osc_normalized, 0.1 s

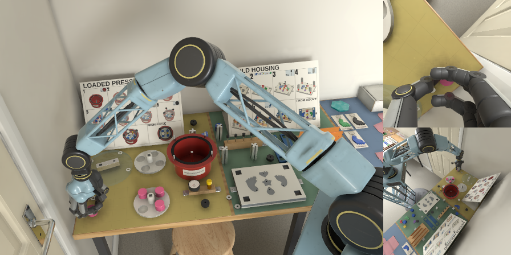R 854 145 32, 9 4 -99, 17 98 5, 35, tips 0 -30 176, 30 -20 143, 0 28 178, -30 -20 143. Camera 137 536 974, 43 -64 -64, -85 -53 -4

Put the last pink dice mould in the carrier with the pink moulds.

[0.000, 0.000, 0.000, 0.000, 0.000, 0.000, 0.79, 0.000, 0.008, 0.000, 0.000, 0.000, 0.000, 0.000, -0.009, 0.001, 0.000, 0.000, 0.000]
